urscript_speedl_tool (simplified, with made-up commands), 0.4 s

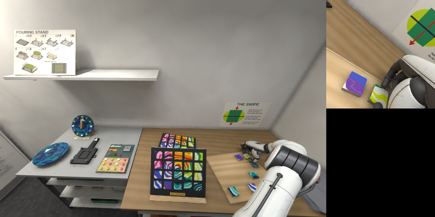R 676 779 568, 0 100 1, -7 -1 100, 22, tips 24 36 155, 24 97 156, 9 62 105, -14 57 94, -30 55 84. Base. Camera 792, 0 50 87, 100 0 0

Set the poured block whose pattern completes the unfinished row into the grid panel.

speedl(in_tool([0.001, 0.001, -0.018, 0.00, -0.01, 0.01]), a=5)
rq_move(243)
set_thumb([0.000, 0.020, -0.007])
set_index([0.005, -0.017, -0.007])
set_middle([0.000, 0.000, -0.020])
set_ring([0.000, -0.002, -0.014])
set_little([0.002, 0.003, -0.016])
set_base([0.000, 0.000, 0.000])
